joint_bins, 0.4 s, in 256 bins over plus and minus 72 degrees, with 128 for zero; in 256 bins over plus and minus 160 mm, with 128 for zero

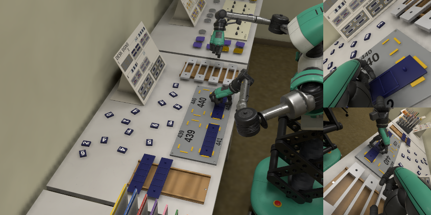R joints 96 56 -73 80 119 -90 -70, 545 -252 908, -2 -1 -100, -11 99 -1, 30, tips 16 16 107, 16 77 107, 6 44 74, -10 40 66, -21 39 60. L joints 86 39 -88 125 36 -87 88, 472 39 794, 2 -3 -100, -100 -1 -2, 26, tips 17 -18 107, 17 -74 108, 6 -45 63, -10 -43 57, -22 -42 51. Torso joints 158. Base. Camera 275 1651 2023, 24 -75 -62, -95 -30 0

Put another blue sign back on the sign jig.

128 128 128 128 128 128 128 78 128 128 128 128 128 128 128 128 128 128 128 128 128 128 128 132 139 132 133 135 131 122 73 127 128 128 128 127 128 128 130 134 128 128 131 128 130 131 129 128 128 128
